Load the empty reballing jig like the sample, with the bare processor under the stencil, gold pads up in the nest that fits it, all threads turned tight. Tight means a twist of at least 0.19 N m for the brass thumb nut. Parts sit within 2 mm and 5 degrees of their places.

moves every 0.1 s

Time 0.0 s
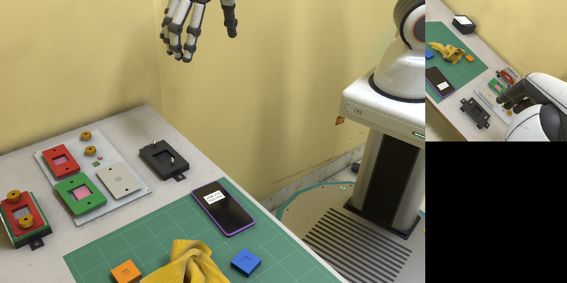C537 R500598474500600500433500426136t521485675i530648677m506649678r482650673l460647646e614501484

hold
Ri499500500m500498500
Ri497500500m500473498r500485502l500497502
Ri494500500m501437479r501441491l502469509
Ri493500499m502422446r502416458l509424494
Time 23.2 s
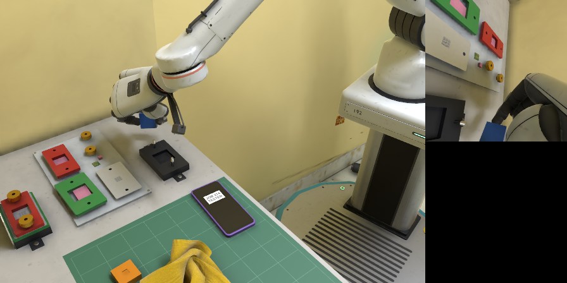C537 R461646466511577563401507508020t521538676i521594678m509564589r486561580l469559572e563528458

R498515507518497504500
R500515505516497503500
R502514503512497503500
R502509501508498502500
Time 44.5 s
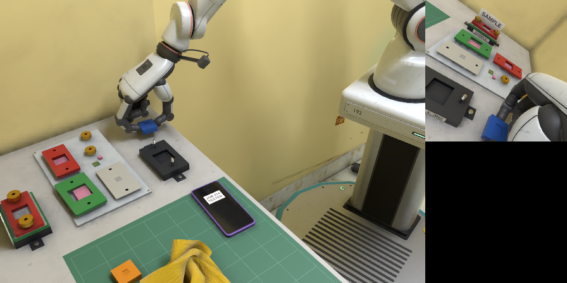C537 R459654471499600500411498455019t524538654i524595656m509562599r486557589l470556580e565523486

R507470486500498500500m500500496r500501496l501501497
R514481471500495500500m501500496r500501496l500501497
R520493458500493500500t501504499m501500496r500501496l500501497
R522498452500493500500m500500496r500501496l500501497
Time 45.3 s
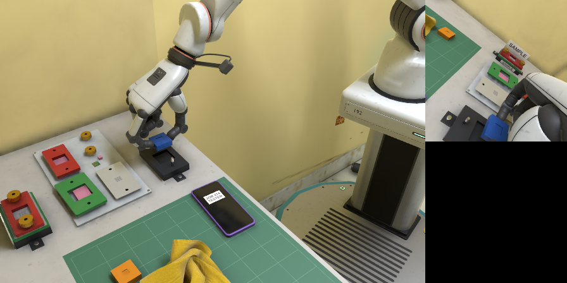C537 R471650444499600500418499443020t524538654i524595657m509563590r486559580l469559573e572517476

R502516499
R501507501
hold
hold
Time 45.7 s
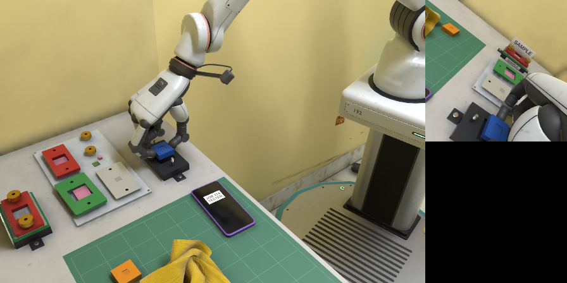C537 R471654444499600499418499443021t524538654i524595657m509564589r486560580l469560572e569519476

hold
R501501500
R501503500
R500504499501500499500
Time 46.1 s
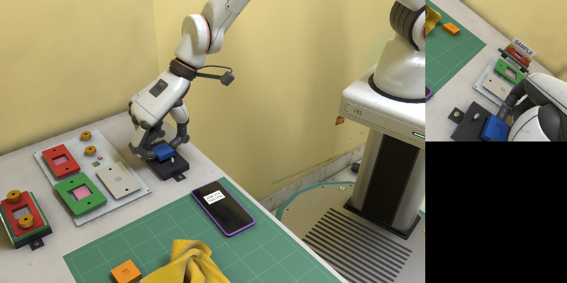C537 R471655444499600499418499443021t524538654i524595657m509564589r486560580l469560572e569519476

R499504499
R500503500500500500500
R501502501
hold
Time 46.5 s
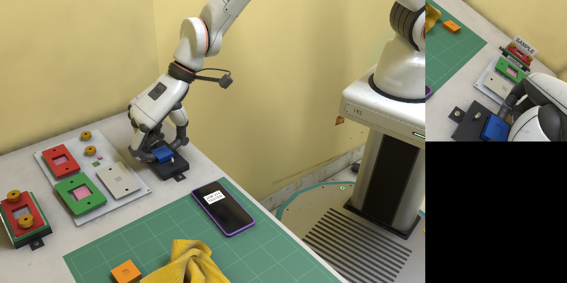C537 R471657443500600499418499443020t524538654i524595656m509564589r486560580l469560572e568520475

R502500501
R503500502
R503500502
hold
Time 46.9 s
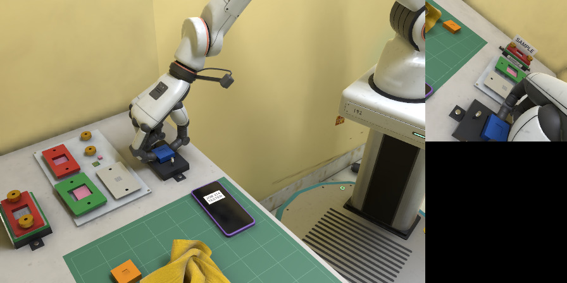C537 R471657444500600499418499443020t524538654i524595656m509564589r486560580l469560572e568520476

R501500500
R501500499
R501500498
R502500497
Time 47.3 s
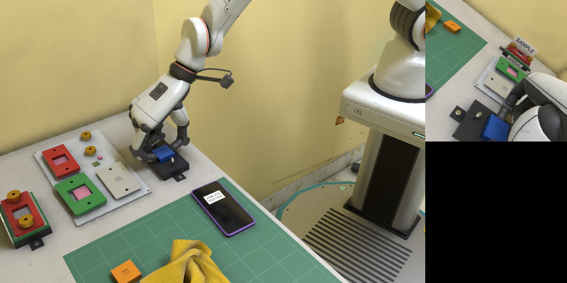C537 R471657443500600499418499443020t524538654i524595656m509564589r486560580l469560572e568520475

hold
R502500499
hold
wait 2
Rt500502500i500498500
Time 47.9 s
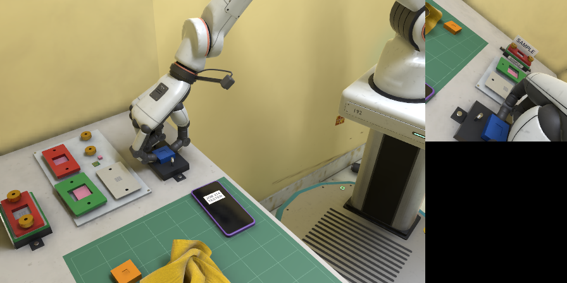C537 R471657443500600499418499443020t524538654i524595656m509564589r486560580l469560572e568520475

Rt500501500i500499500
Rt500499500i500501500
Rt500498500i500502500
Rt500498499i500503500
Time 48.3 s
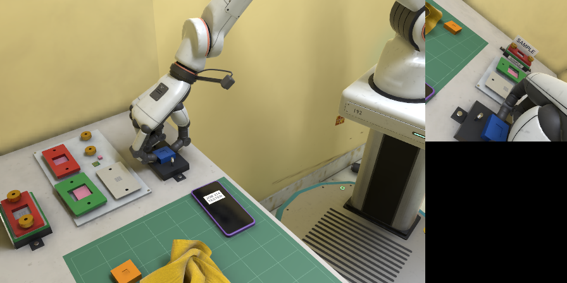C537 R472657443500600499418499443023t524536655i524595656m509564589r486560580l469560572e568520475

Rt500497500i500504500
Ri499505501
hold
Rt500499500i499504501
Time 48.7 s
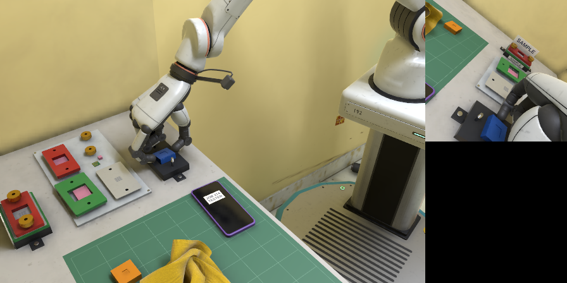C537 R472657443500600499418499443027t524533655i524599656m509564589r486560580l469560572e568520475

hold
R501495500r501500500l499500500
R501487500
R500480500i500499500m500499504r501499502l500499502
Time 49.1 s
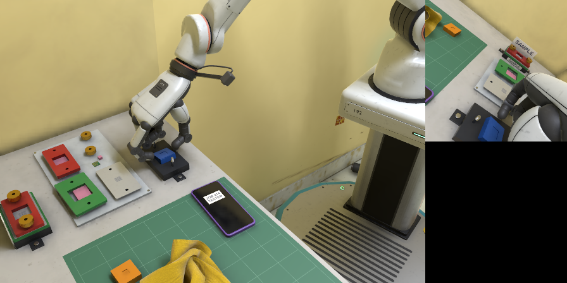C537 R472653443500600499418499443029t524533654i523602656m509564589r486560580l468560572e569519475

R500480500501500500500t499500500m500499508r500498506l501497506
R501485500m500499508r499498505l501498504
R501493500m500500509r499498509l502498507
R501498500m500499507l501500504
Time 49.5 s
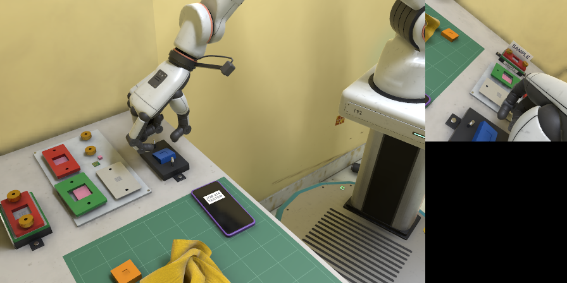C537 R471649443500600500418500443028t523533654i523601656m509563600r486557588l469556579e573516475

Rm499499507r500500506l500501504
Rr500500503l500500502
R504498500500500499500t500499501i500501501m500500502r500500503l500500502
R508497500
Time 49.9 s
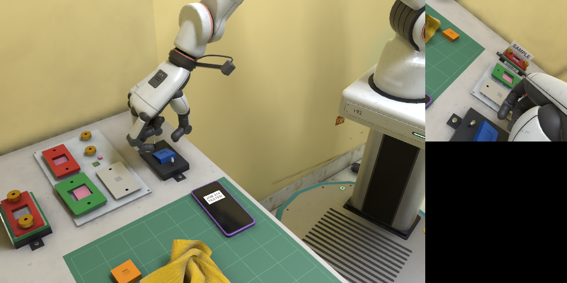C537 R472648443501600500418501443028t523532655i523601657m509562605r486557593l469557583e573516475

R511495500t498497504i499503505l501499501
R512494500501500499500l501499501
R511494500t497497506i499503506l501499501
R511494500501500499500t499497506i499503505
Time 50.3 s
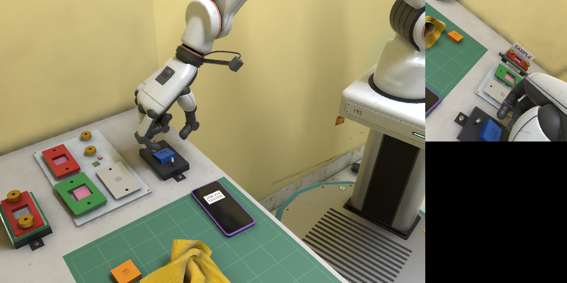C537 R477646443501600501418502443034t521529660i522605663m509562605r486557594l470556584e577514476

R511495501t499497507i499504507
R511494501501500499500t499498506i499503506
R510495501t499498505i500503506
R510495501t501496507i500503506
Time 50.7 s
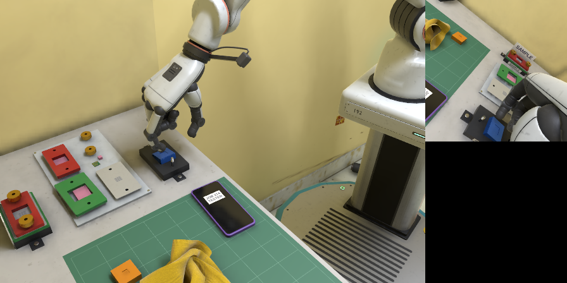C537 R481644443502600502418503443039t520525668i521610671m509562605r486557594l470556584e580512476

R511497501i500503506
R511498501t498497507i500503506
R509502501t500498504
R505506501t500498503
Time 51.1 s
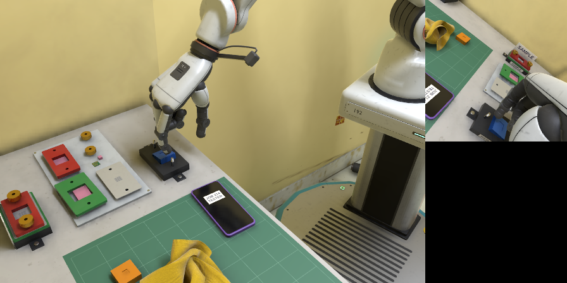C537 R485644443502600502418503443046t520521676i521614678m509562605r486557594l470556584e583510476

R502509501t503498501
R501508501t503498501
R500505501t500499500
R499502502
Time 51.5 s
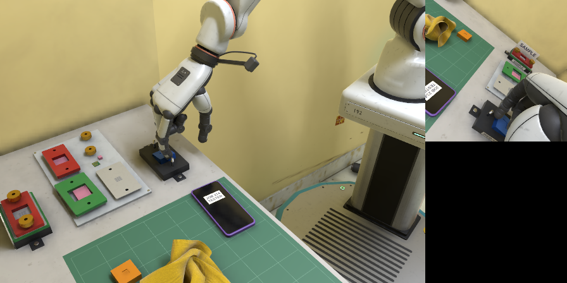C537 R485647443502600502418503443048t522519677i521613678m509562605r486557594l470556584e581511476

R499502503t499501500
R499502503
hold
R500500501
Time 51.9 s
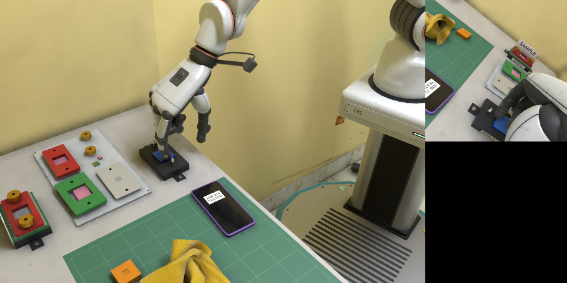C537 R484648444503600502418503443047t521520677i521613678m509562605r486557594l470556584e580512476

R501501500
R501502500
hold
R501501499
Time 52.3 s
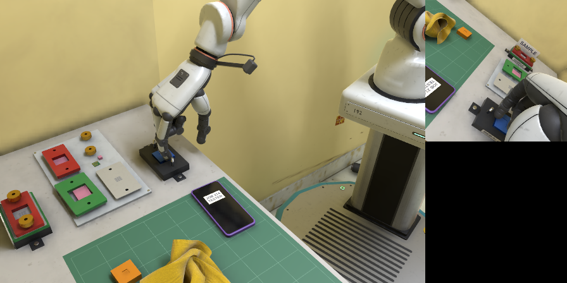C537 R484649444503600502418503443047t521520677i521613678m509562605r486557594l470556584e580512476

R501499499
R502496499
R498493500
R492494501499500500500
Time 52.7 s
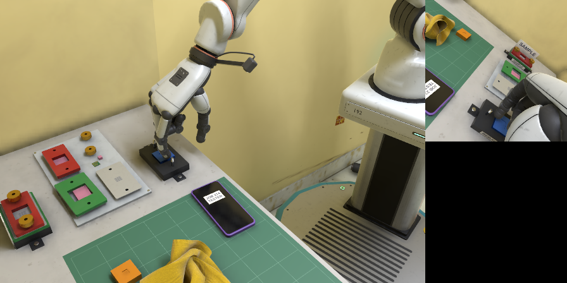C537 R483647444502600502418503443047t521520677i521613678m509562605r486557594l470556584e580512476

R485495502499500501500
R481495503499500502500
R482494503
R486496503499500501500
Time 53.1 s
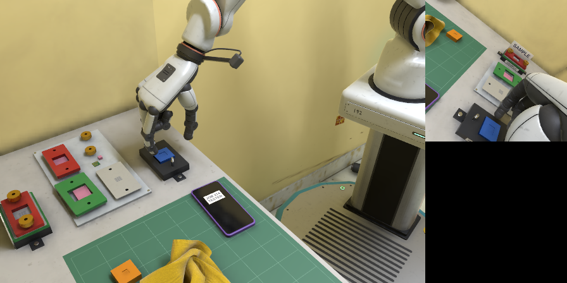C537 R476646445501600501418501443047t521520677i521613678m509562605r486557594l470556584e577513477

R491497502
R497498501
hold
hold
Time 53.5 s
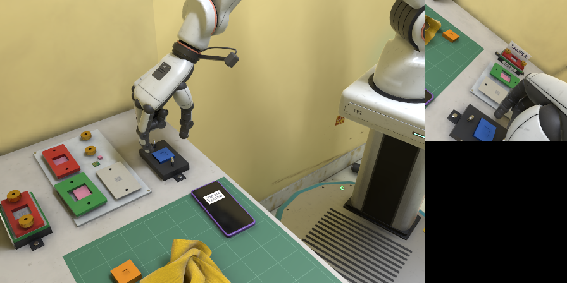C537 R474645446501600500418501443047t521520677i521613678m509562605r486557594l470556584e576514477

R497492500
R491486500
R478488502500498500500
R466496503500497499500
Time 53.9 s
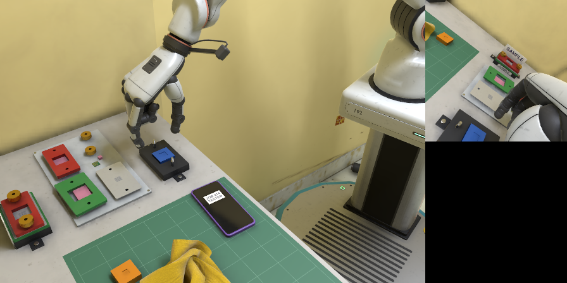C537 R467642446501600501419501441047t521520677i521613678m509562605r486557594l470556584e574515477

R458500504501497499500
R454500504501497500500
R454499504500497500500
R455499503500497500500
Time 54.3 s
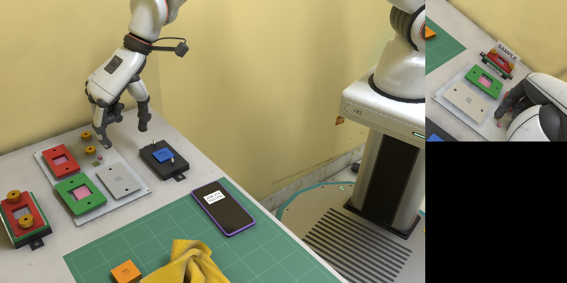C537 R448642448503600502422504437047t521520677i521613678m509562605r486557594l470556584e561526477

R462503503500498501500
R471507502500498501500
R484512501
R495513500
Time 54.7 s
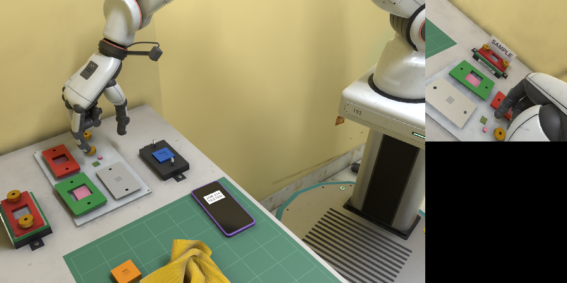C537 R437647449504600502424505435047t521520677i521613678m509562605r486557594l470556584e551538478

R501508500
hold
hold
R501499500
hold
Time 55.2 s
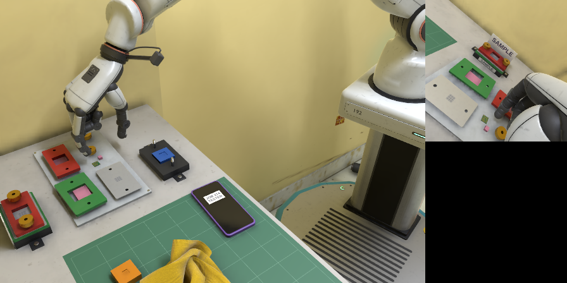C537 R437648449503600502424504436047t521520677i521613678m509562605r486557594l470556584e550539478

R503502502
R505507505500499500500
R505511506
R504511504500499500500
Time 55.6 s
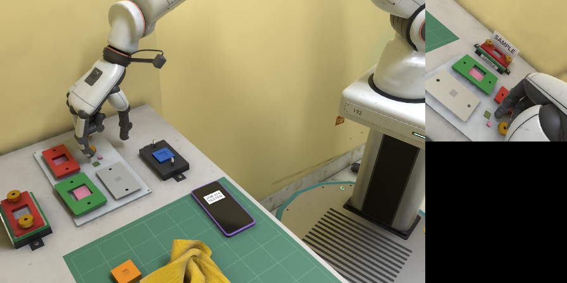C537 R438651451503600502424504435047t521520677i521613678m509562605r486557594l470556584e550539479

R503508502
R502505501
R502502499
R504502497
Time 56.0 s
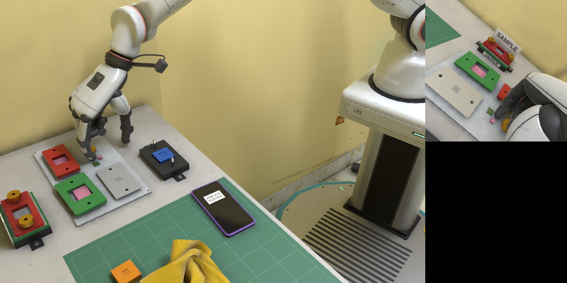C537 R438653451503600502425503434047t521520677i521613678m509562605r486557594l470556584e549540479

R505502496i500501500
R506501495
R507501495
R507501495i501501500
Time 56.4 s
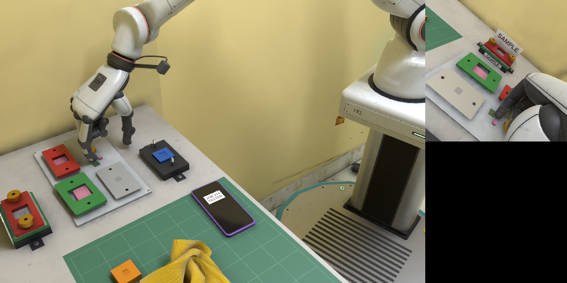C537 R439653450502600502424503435047t521520677i520613678m509562605r486557594l470556584e550539478

R505501496i502501500
hold
R503501499
hold
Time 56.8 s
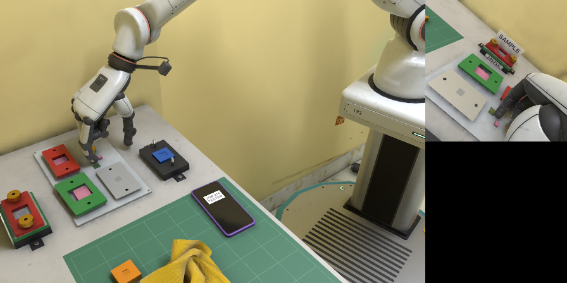C537 R440653449502600502424503435047t521520677i521614678m509562605r486557594l470556584e550538478

hold
R502498500500501500500
R502495500500503500500
R499494495
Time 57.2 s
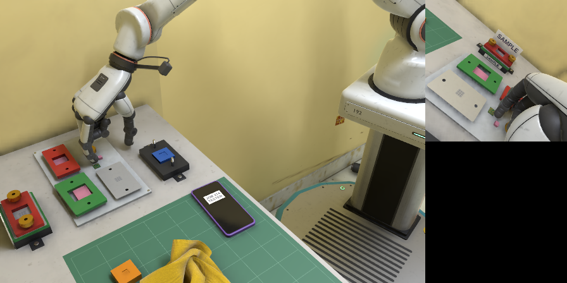C537 R440653448502600502423503437047t521520677i522614678m509562605r486557594l470556584e551538478

R497494489i499499500
R498498487
R499501488
R500503492
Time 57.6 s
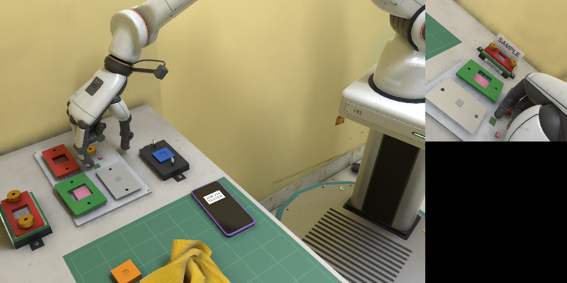C537 R439653443503600502423503437047t521520677i521613678m509562605r486557594l470556584e550539475

R501503498
R504502503
R506500504
R506500504
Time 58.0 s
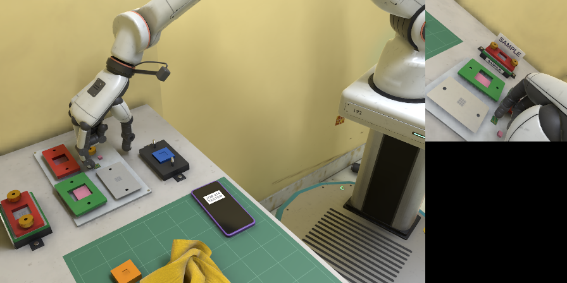C537 R440653444502600502423503437048t521520677i521615678m509562605r486557594l470556584e551538475

R506500504
R507500504
R507500505
R507500504i500497500
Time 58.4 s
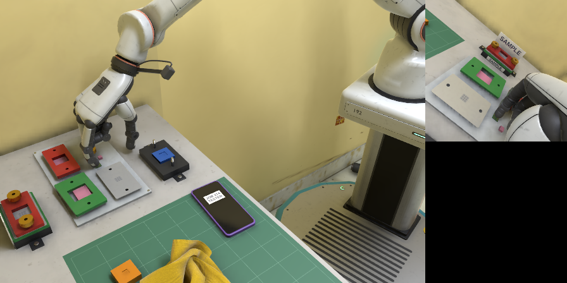C537 R442654446502600502423502437048t521520677i521615678m509562605r486557594l470556584e552537476

R506500504
R506500504
R507500504i501496500
R507500504501500499500
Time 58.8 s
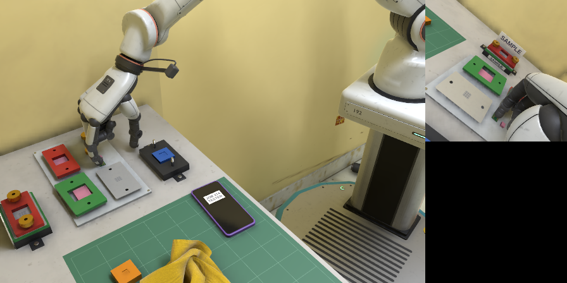C537 R444654447502600502423502437047t521520677i521614678m509562605r486557594l470556584e553535477

R506499504
R504496502
R501492500t500501499i500496496
R497491498t501506492i500493486
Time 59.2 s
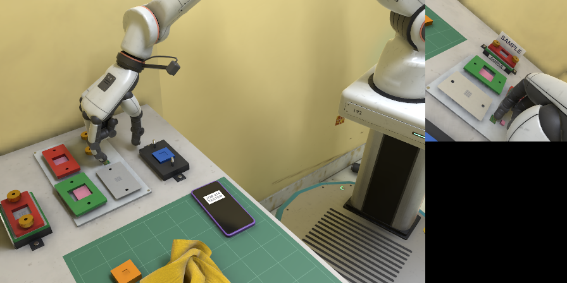C537 R445652448503600502423503437044t521520676i522609676m509562605r486557594l470556584e554534477

R496493497499500499500t502511482i502490479
R497496496t501508483i502491483
R496496497498500499500t500502492i502491492
R496497497t500504493i501490499
